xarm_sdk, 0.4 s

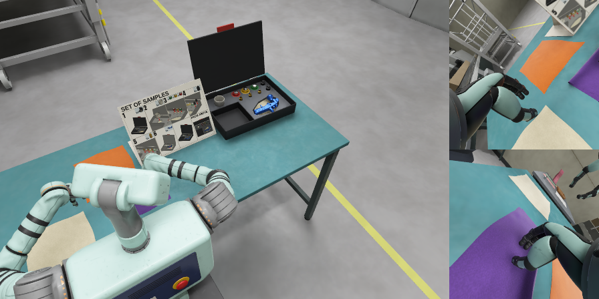R 450 -81 13, 0 0 -100, 4 100 0, 25, tips 13 22 104, 18 59 105, 3 60 105. L 479 142 147, 0 0 -100, -99 15 0, 32, tips 12 -18 104, 18 -62 105, 3 -62 105. Base. Camera -386 -8 1180, 57 -35 -75, -52 -85 0
right.set_servo_cartesian([450.1, -81.4, 12.7, 179.9, -0.1, 177.5])
right.set_gripper_position(264)
right.move_thumb(12.8, 21.6, 104.0)
right.move_index(17.7, 58.6, 105.0)
right.move_middle(3.3, 59.9, 105.0)
left.set_servo_cartesian([479.0, 142.5, 147.4, -179.9, 0.2, -98.7])
left.set_gripper_position(333)
left.move_thumb(12.2, -17.7, 104.4)
left.move_index(17.6, -61.9, 105.4)
left.move_middle(3.5, -61.8, 105.3)
base.move(0.0, 0.0, 0.0)

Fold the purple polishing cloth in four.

right.set_servo_cartesian([450.0, -81.3, 9.6, 179.9, -0.1, 177.6])
right.set_gripper_position(1)
right.move_thumb(14.2, 38.7, 99.7)
right.move_index(17.7, 46.7, 102.5)
right.move_middle(3.3, 52.8, 103.4)
left.set_servo_cartesian([479.2, 142.5, 147.2, -179.8, 0.2, -98.7])
left.move_thumb(12.3, -17.9, 104.5)
left.move_middle(3.5, -61.9, 105.3)
